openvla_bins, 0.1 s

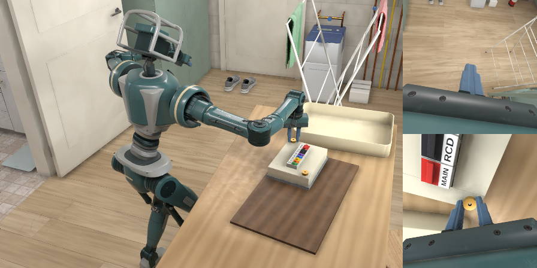R 410 22 1963, 6 84 54, -100 3 6, 24. L -68 -406 2560, 50 25 83, 78 28 -56, 0. Base. Camera 1173, -5 -84 -53

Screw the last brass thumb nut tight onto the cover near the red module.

128 128 128 127 111 117 35 128 128 128 128 128 128 0 128 128 128
